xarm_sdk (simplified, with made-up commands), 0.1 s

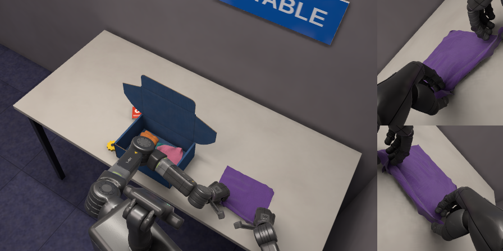R 490 -133 824, 8 4 -100, 85 52 9, 20, tips 15 29 124, 21 64 126, 4 64 126, -12 63 122, -27 66 109. L 447 38 824, 10 0 -100, -99 5 -10, 17, tips 15 -30 124, 21 -62 125, 4 -62 125, -13 -63 122, -27 -64 109. Base. Camera -168 -320 2297, 43 40 -81, 72 -69 4
right.set_servo_cartesian([489.8, -132.7, 824.1, 174.7, 0.2, 121.1])
right.set_gripper_position(176)
right.move_thumb(15.2, 28.8, 124.5)
right.move_index(21.1, 63.7, 125.6)
right.move_middle(4.2, 63.6, 125.6)
right.move_ring(-12.5, 63.4, 121.5)
right.move_little(-27.3, 65.9, 109.1)
left.set_servo_cartesian([447.3, 37.9, 824.0, -174.4, 0.1, -92.9])
left.set_gripper_position(153)
left.move_thumb(15.0, -30.1, 124.2)
left.move_index(20.9, -62.3, 125.2)
left.move_middle(3.8, -62.4, 125.3)
left.move_ring(-12.7, -62.8, 122.0)
left.move_little(-27.5, -63.8, 109.3)
base.move(0.0, 0.0, 0.0)

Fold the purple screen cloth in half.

right.set_servo_cartesian([490.4, -133.4, 824.0, 174.9, -0.1, 121.1])
right.set_gripper_position(247)
right.move_thumb(15.2, 23.8, 124.5)
right.move_index(21.1, 69.7, 125.6)
right.move_middle(4.2, 70.6, 125.6)
right.move_ring(-12.5, 70.4, 121.5)
right.move_little(-27.3, 72.9, 109.1)
left.set_servo_cartesian([447.2, 38.4, 824.0, -175.0, 0.1, -92.9])
left.set_gripper_position(251)
left.move_thumb(15.0, -23.1, 124.2)
left.move_index(20.9, -70.3, 125.2)
left.move_middle(3.8, -70.5, 125.3)
left.move_ring(-12.7, -70.8, 122.0)
left.move_little(-27.5, -72.8, 109.3)
base.move(0.1, 0.0, 0.0)
